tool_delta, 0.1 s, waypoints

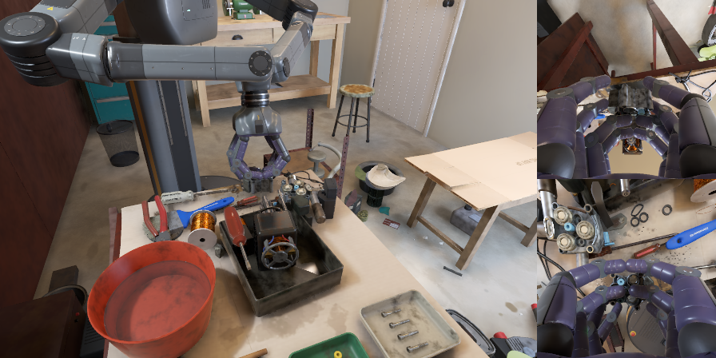R -23 423 656, 4 96 -29, -100 2 -9, 0, tips 22 -9 155, 22 8 156, -22 13 155, -22 -12 155. L -42 443 719, 3 88 -47, 100 0 6, 50, tips 22 35 176, 22 -34 176, -22 -39 177, -22 45 177. Camera 470, -1 54 84, 100 2 0

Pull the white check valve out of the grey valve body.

R501500496500500500501t500501499i500498499m500499500r500502499 L501500500501500500499t500500500i500500500m500545483r500449483
